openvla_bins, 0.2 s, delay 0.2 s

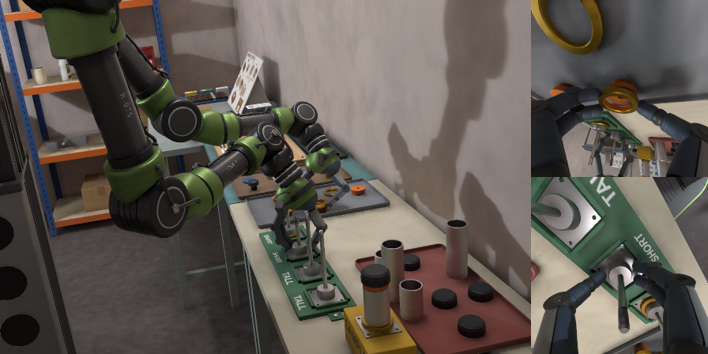R 75 146 1278, 7 94 33, -91 -7 40, 36, tips 0 -27 145, 12 26 146, -12 27 146. L 136 76 1495, -11 99 -10, 96 8 -27, 40, tips 0 29 128, 12 -30 130, -12 -27 130. Base. Camera 1439, -10 -94 -33

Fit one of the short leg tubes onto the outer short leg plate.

126 98 117 128 128 128 79 128 128 128 128 128 128 128 128 128 122 122 93 131 141 133 52 128 128 128 128 128 128 128 128 128 128 128 128
